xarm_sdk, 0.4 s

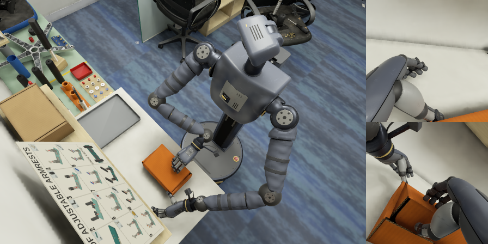R 446 28 849, 48 0 -88, 88 -1 48, 46, tips 14 15 125, 21 76 125, 4 77 125, -13 74 122, -28 72 110. L 627 73 797, 10 -78 -61, -99 -8 -7, 90, tips 15 6 124, 21 -99 125, 4 -99 125, -13 -100 122, -28 -99 105. Base. Camera 722 204 2015, -36 -28 -89, -71 70 7
right.set_servo_cartesian([446.5, 27.6, 848.8, 151.5, -0.3, 89.8])
right.set_gripper_position(408)
right.move_thumb(14.4, 15.4, 124.6)
right.move_index(21.0, 75.9, 125.5)
right.move_middle(3.9, 77.1, 125.3)
right.move_ring(-12.8, 74.0, 121.9)
right.move_little(-27.8, 72.2, 109.6)
left.set_servo_cartesian([626.5, 72.6, 797.2, -173.6, -51.8, -90.7])
left.set_gripper_position(796)
left.move_thumb(14.9, 5.8, 124.3)
left.move_index(21.3, -99.0, 125.0)
left.move_middle(3.7, -99.2, 125.4)
left.move_ring(-12.8, -100.0, 121.8)
left.move_little(-27.5, -99.5, 104.9)
base.move(0.0, 0.0, 0.0)

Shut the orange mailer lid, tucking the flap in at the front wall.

right.set_servo_cartesian([446.1, 27.6, 845.4, 153.3, -0.1, 89.8])
right.set_gripper_position(281)
right.move_thumb(15.4, 25.9, 123.6)
right.move_index(21.0, 72.0, 125.5)
right.move_middle(3.9, 75.9, 125.1)
right.move_ring(-12.8, 74.0, 121.8)
right.move_little(-27.9, 71.6, 109.6)
left.set_servo_cartesian([626.1, 72.4, 797.1, -173.7, -51.9, -90.5])
left.set_gripper_position(828)
left.move_thumb(15.9, 9.6, 123.4)
left.move_index(21.2, -99.0, 125.0)
left.move_middle(3.8, -98.8, 125.4)
left.move_ring(-12.7, -100.2, 121.8)
left.move_little(-27.5, -99.5, 105.1)
